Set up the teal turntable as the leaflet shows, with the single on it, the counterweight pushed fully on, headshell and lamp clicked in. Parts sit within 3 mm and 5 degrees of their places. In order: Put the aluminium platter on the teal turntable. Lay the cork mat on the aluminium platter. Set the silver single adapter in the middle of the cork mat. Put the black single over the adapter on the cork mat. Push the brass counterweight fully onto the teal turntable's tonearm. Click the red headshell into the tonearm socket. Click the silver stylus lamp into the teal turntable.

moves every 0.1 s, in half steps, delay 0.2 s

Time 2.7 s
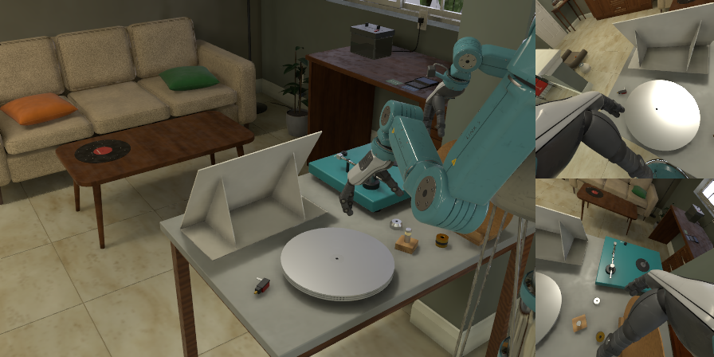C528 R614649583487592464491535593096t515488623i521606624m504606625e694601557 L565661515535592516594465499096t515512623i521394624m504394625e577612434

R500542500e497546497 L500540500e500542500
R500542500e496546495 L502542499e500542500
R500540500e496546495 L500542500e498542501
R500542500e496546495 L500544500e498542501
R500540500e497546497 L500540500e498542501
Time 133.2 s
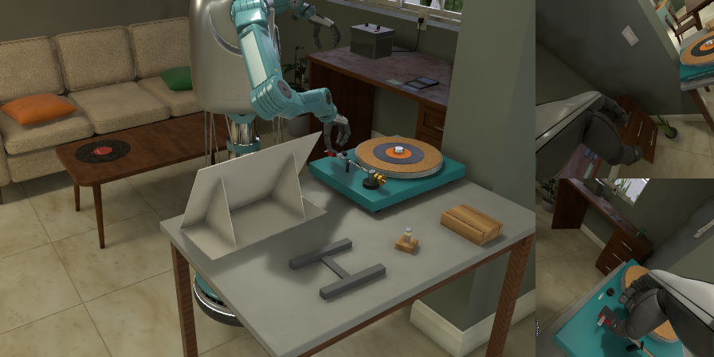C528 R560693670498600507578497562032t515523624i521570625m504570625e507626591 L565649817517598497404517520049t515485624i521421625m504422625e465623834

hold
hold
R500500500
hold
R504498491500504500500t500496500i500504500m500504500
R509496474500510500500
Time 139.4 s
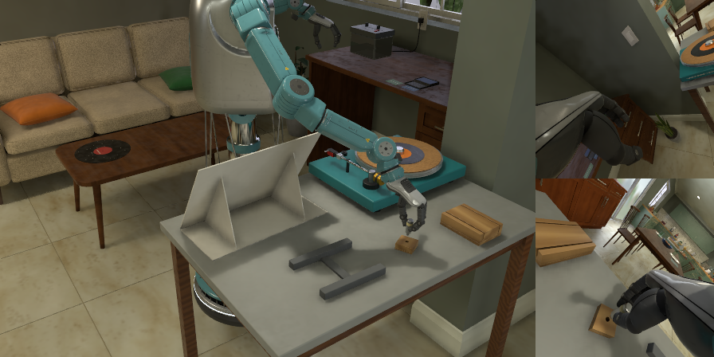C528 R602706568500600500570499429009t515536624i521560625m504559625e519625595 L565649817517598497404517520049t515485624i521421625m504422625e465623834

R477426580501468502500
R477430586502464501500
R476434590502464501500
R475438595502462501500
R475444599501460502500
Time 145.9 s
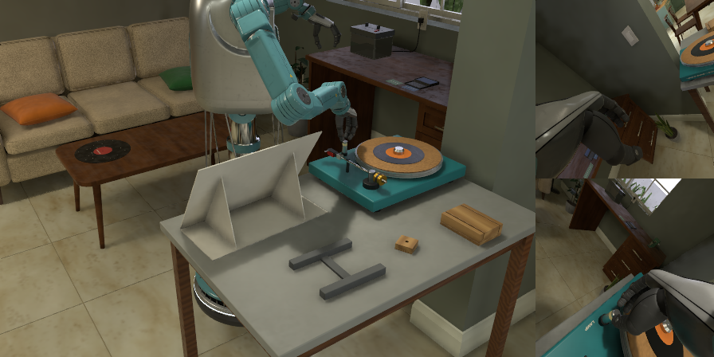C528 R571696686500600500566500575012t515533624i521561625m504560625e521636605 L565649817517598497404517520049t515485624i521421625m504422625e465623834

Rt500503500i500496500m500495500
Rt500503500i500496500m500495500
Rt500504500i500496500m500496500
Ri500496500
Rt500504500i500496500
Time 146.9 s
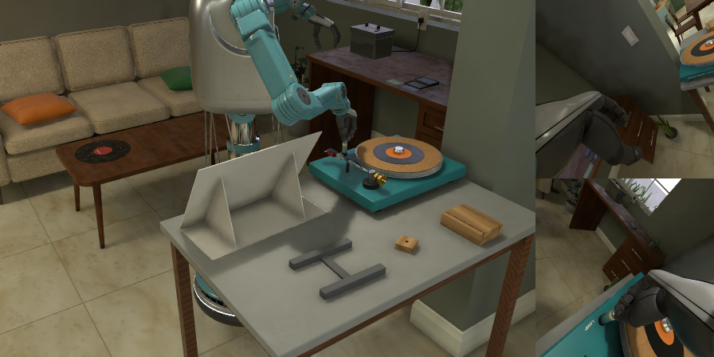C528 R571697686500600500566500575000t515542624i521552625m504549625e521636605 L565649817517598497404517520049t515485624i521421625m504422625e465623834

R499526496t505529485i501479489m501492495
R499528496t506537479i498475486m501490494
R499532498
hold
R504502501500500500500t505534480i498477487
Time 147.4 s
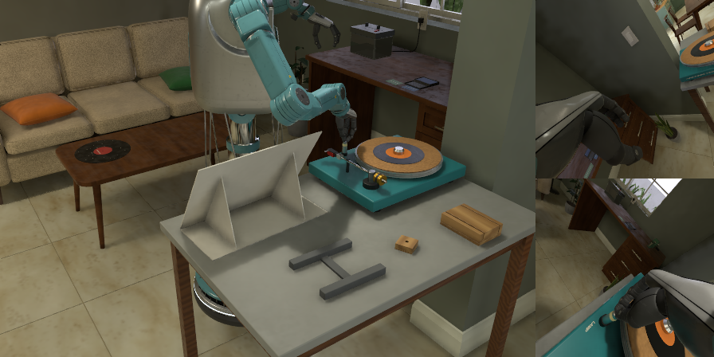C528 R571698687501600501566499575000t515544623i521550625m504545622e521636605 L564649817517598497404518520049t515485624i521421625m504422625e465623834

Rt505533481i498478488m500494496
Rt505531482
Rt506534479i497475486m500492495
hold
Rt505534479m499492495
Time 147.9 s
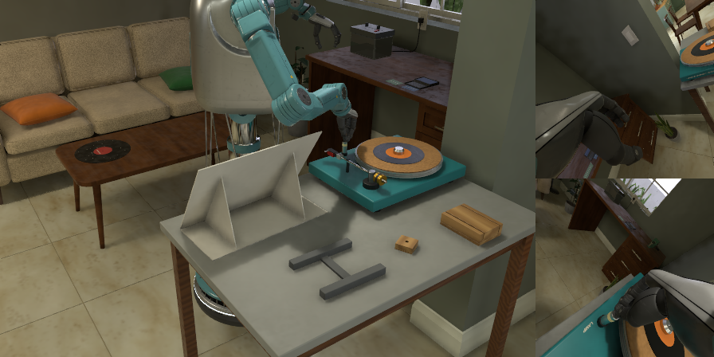C528 R572698687501600501566499575000t516545623i521551625m507546623e521636606 L565649817517598497404517520049t515485624i521421625m504422625e465623834

Rt505526484i498480489m501496497
R499498498t502505496i499496497m500507501
R498498499t500484501i501513501m499518503
R498498499499500502500t499479502i501517502m499516503
R498496499i501512501m499514503
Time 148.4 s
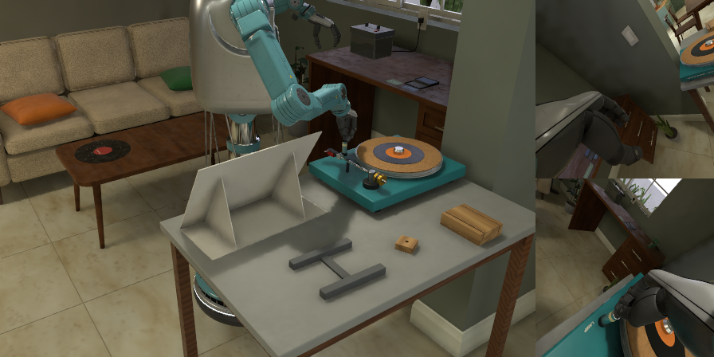C528 R571698687501600501566499575000t515547621i521553625m504546622e521636605 L565649817517598497404517520049t515485624i521421625m504422625e465623834

Ri500505500m500507501
R498496499t500497500
Rt501500500i499500499
R500502500t501500501
R500508500i499499500m500499500
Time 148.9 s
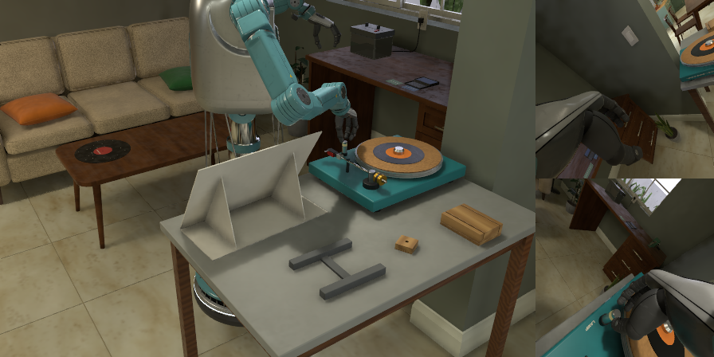C528 R571697686500600500566500575024t514527623i522567626m503566625e521636605 L565649817517598497404517520049t515485624i521421625m504422625e465623834

R500516500
R500524500t501501501i500499500m501499500
R501522502t501501500
R501516502
R500510500
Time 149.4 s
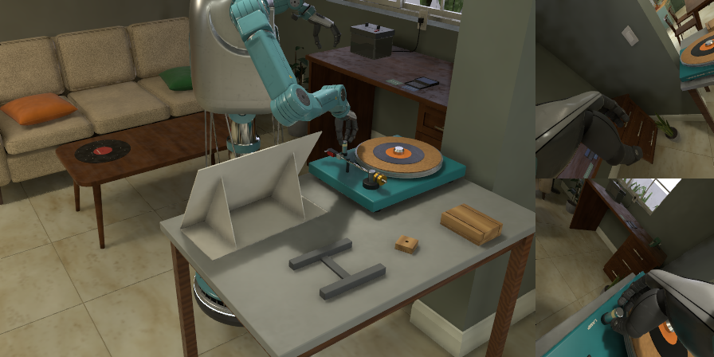C528 R571701686500600500566500575023t515527625i521566626m504565625e521637606 L565649817517598497404517520049t515485624i521421625m504422625e465623834

hold
hold
Ri500498500m500499500
Rt500504500i500494500m500495500
Ri500494500
Rt500504500i500495500m500495500
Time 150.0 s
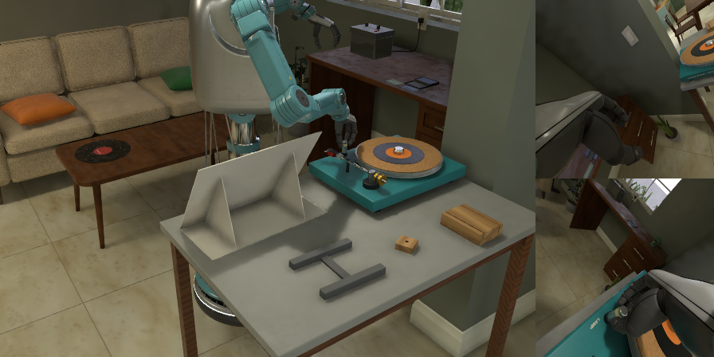C528 R571702687500600500566500575021t515528624i521564626m504564625e520638606 L565649817517598497404517520049t515485624i521421625m504422625e465623834

Rt500504500
Rt500501500i500497499m500499500
Rt500504499i499495498m500499499
Rt500508497i499493497m500497498
Rt500507498
Rt500508498i500493498m500497499
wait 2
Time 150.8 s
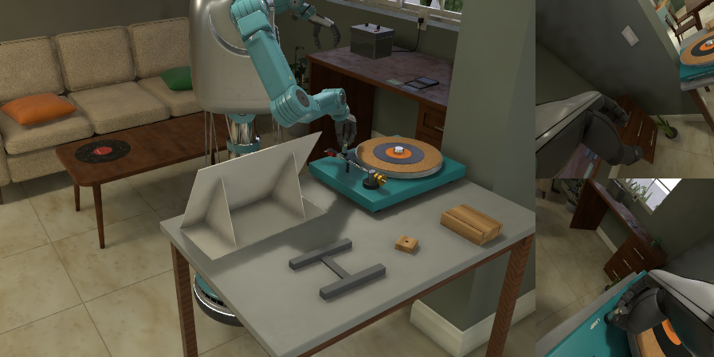C528 R571702687500600500566500575010t516534624i522558625m504559625e520638606 L565649817517598497404517520049t515485624i521421625m504422625e465623834

R502496499
R502494499
R502494499
hold
Rt500509497i499493498m500497499
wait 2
Rt500505498i499495498m500498499
Rt500501500i500499500m500499500
Rt500499500i500501500m500501500
R499496498t500499500i500502500m500502500
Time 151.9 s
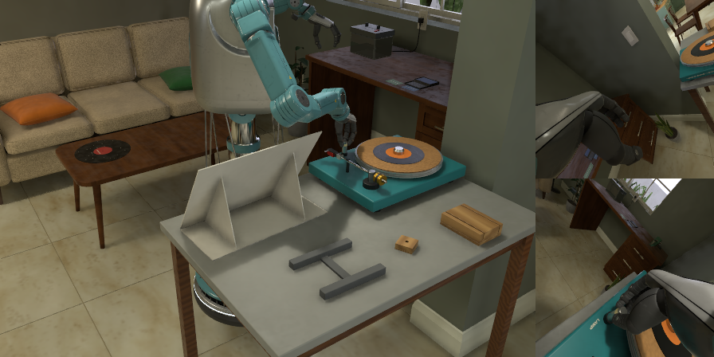C528 R571702687500600500566500575010t516533624i521558626m504559625e521637606 L565649817517598497404517520049t515485624i521421625m504422625e465623834

Rt500499500i500502500m500503500
Rt500498500i500502500m500503500
Rt500494500i500508499m500507500
Rt500491500i500511499m500510500
hold
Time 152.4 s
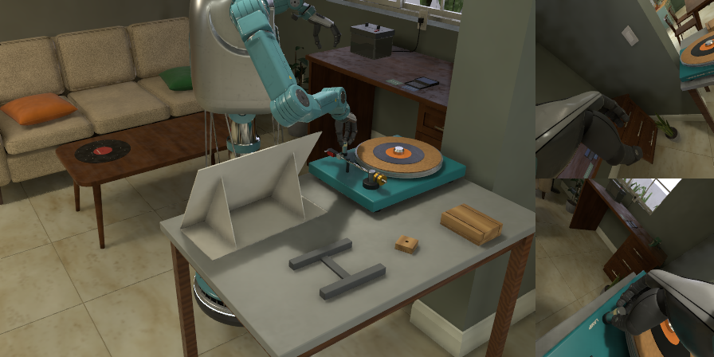C528 R571701686500600500566500575016t516531624i522562626m504562625e521637606 L565649817517598497404517520049t515485624i521421625m504422625e465623834

Rt499496500i500504500
hold
hold
R500498500
R500492500
R500480500
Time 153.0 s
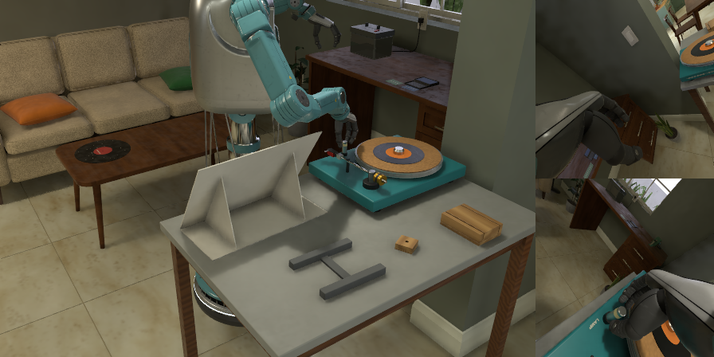C528 R571701686500600500566500575034t515522624i522571625m504571625e521637606 L565649817517598497404517520049t515485624i521421625m504422625e465623834

R499462498
R496444495
R487428485
R476420476
R470420467
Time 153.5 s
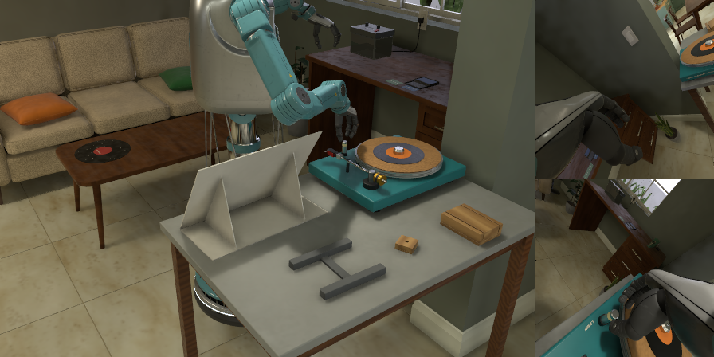C528 R570692686500600500566500575034t515522624i522571625m504571625e521633602 L565649817517598497404517520049t515485624i521421625m504422625e465623834

R467428466
R473446472
R484466482
R493484492
hold
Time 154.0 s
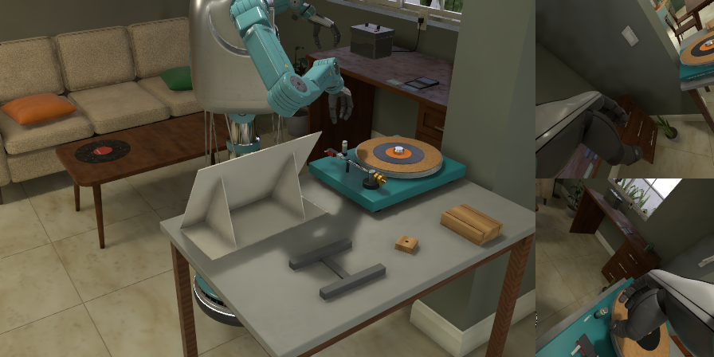C528 R563674678500600500566500575034t515522624i522571625m504571625e518624593 L565649817517598497404518520049t515485624i521421625m504422625e465623834

hold
hold
hold
hold
hold
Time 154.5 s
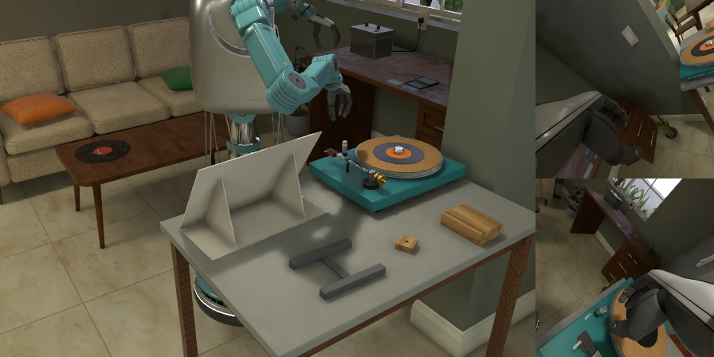C528 R562672677500600500566500575034t515522624i522571625m504571625e518622592 L565649817517598497404517520049t515485624i521421625m504422625e465623834

hold
hold
hold
hold
hold
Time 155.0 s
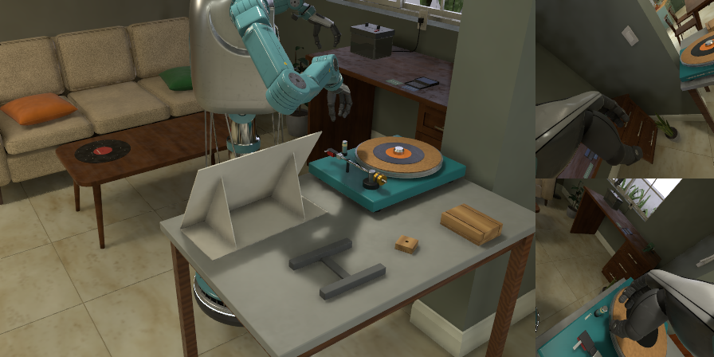C528 R562672677500600500566500575034t515522624i522571625m504571625e518622592 L565649817517598497404517520049t515485624i521421625m504422625e465623834

done
